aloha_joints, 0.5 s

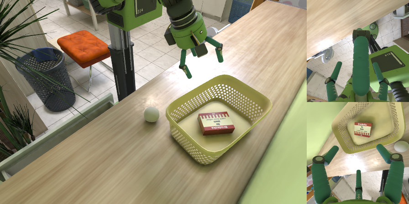R joints 121 -19 111 73 87 92 -42, 606 -258 1205, 34 33 -88, -5 -93 -37, 98. L joints 154 23 -111 91 -32 100 -118, 345 76 1343, 0 0 -100, 0 -100 0, 102. Torso joints 788. Camera 807 -702 1533, -45 51 -73, 74 67 2
[2.696, 0.403, -1.930, 1.588, -0.566, 1.737, -2.067, 1.00, 2.118, -0.329, 1.935, 1.271, 1.522, 1.599, -0.724, 0.96, 0.788]

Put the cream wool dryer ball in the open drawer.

[2.695, 0.404, -1.930, 1.590, -0.567, 1.735, -2.067, 1.00, 2.270, -0.315, 2.056, 1.442, 1.285, 1.523, -0.688, 0.96, 0.789]
